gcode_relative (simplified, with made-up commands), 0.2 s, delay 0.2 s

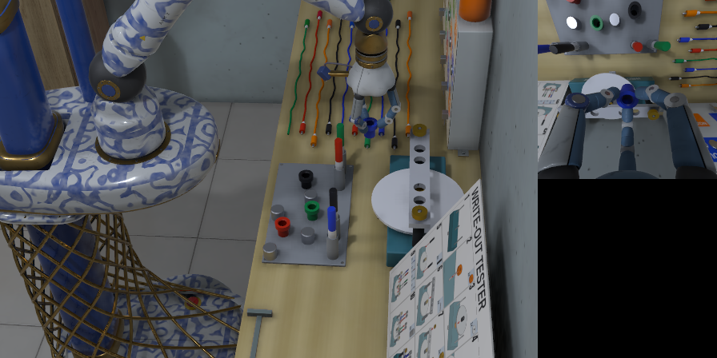R 553 0 206, -1 0 -100, 56 83 -1, 26, tips 0 -21 146, 19 10 146, -18 11 146. Base. Camera 544 -1331 1302, -11 72 -68, 99 8 -7

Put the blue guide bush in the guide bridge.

G91 G1 X34.7 Y5.0 Z-11.3 A-0.1 B0.1 C4.4 S11.1
